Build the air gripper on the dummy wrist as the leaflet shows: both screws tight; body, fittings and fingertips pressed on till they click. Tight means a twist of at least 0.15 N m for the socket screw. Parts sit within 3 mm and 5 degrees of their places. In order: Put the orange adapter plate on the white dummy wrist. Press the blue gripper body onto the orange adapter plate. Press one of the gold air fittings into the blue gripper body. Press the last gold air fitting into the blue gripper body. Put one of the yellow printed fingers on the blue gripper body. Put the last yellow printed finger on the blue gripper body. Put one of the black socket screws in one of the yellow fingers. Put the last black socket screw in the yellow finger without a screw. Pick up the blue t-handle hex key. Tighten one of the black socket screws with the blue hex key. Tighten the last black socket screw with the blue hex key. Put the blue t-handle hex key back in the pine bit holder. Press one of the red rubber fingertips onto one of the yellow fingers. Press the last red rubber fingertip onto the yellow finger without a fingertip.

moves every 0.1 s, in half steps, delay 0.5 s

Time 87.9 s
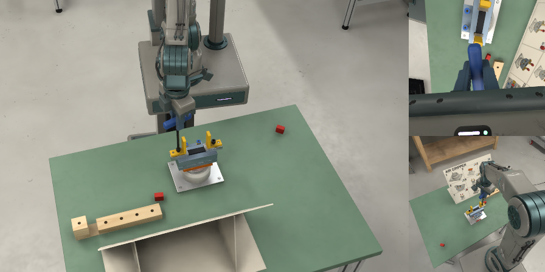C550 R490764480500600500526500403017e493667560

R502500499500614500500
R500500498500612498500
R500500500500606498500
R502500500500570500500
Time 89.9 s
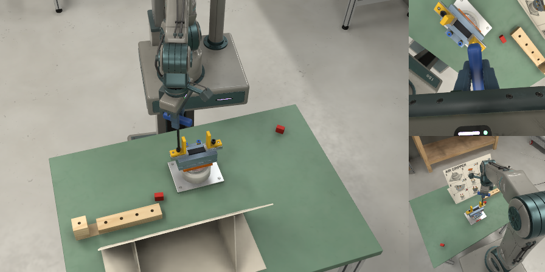C550 R490762480500600500489500401017e493667560

R500500500498382500500
R500498500498382500500
R500498500500382500500
R500500500500380500500
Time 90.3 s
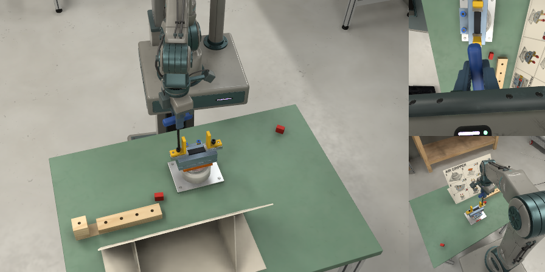C550 R490762480500600501565500424017e492667560

R500500500500380500500
R500500500498382500500
R498500500499382498500
R500500502499382498500
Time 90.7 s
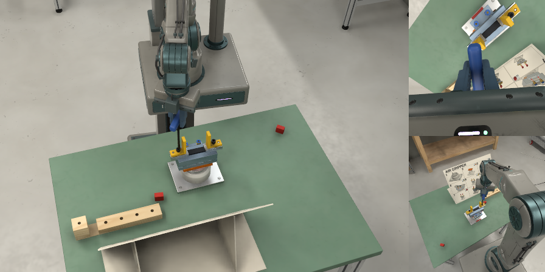C550 R490762480500600500600500496017e492667560

R500500500500380500500
R500498500498380500500
R500498500498382500500
R500500500498382500500
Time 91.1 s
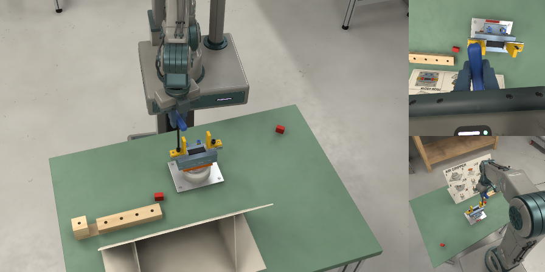C550 R490762480500600500578500562017e492667560

R500500500498382500500
R500500500500382500500
R500500500500388500500
R500502500500426500500
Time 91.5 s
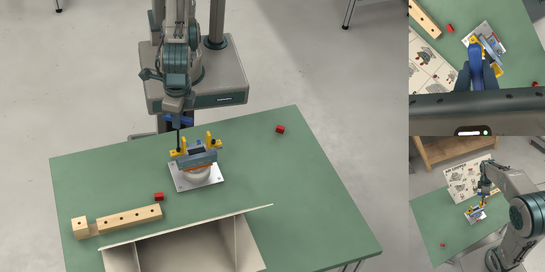C550 R490762480501600500497500600017e492667560

R500504500
R498508500
R500510500500506500500
R500508500500544500500
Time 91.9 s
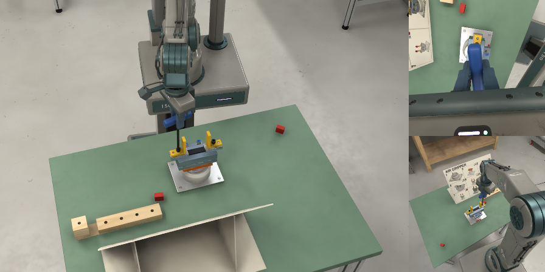C550 R490762480500600500427500569017e492667560

R500504502500588500500
R500502500500614500500
R500502500502618500500
R500502500502620500500
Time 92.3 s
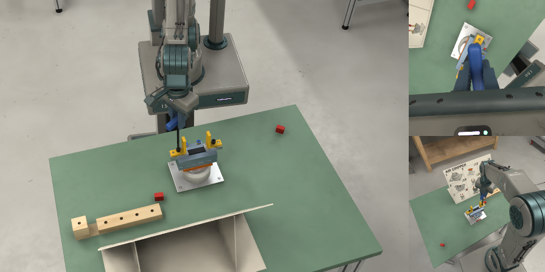C550 R490764480500600500426500567017e492667559

R500502500502620500500
R500502500502620500500
R500502500502618500500
R500502502502618500500
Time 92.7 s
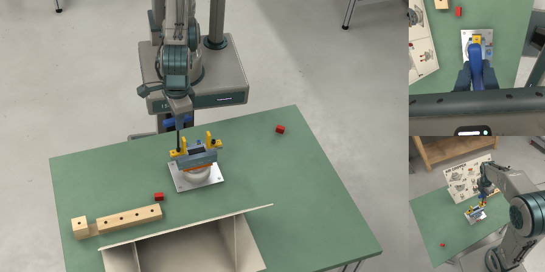C550 R490764480500600500483500599017e492667560

R500502502502618500500
R500502500502620500500
R502502500502620500500
R502502500502618500500
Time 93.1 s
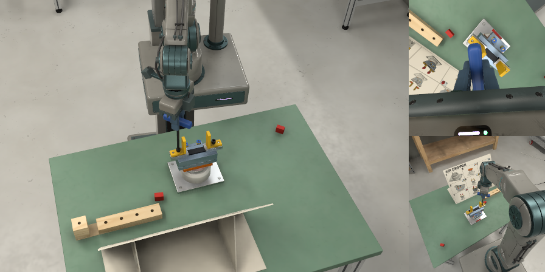C550 R490764480500600500568500573017e492667560

R500502502502618499500
R500502500502620499500
R502502500502620499500
R502502500502618500500
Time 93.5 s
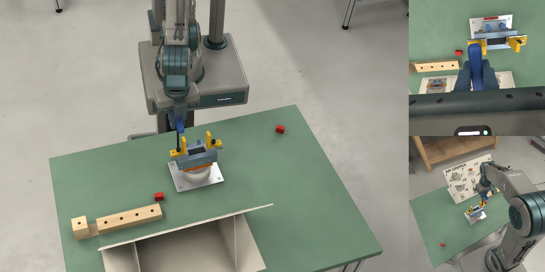C550 R490764480500600499600500509017e492667560

R501502502500618498500
R502502500500620498500
R502502500502620499500
R502500500502618499500
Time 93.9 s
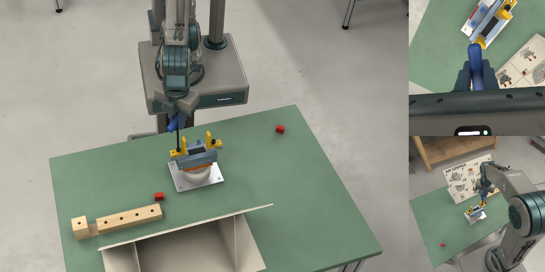C550 R490764480500600500567500426017e492667559

R502500500500618498500
R502500500500620500500
R502500500502620500500e511500497
R502500499502618499500
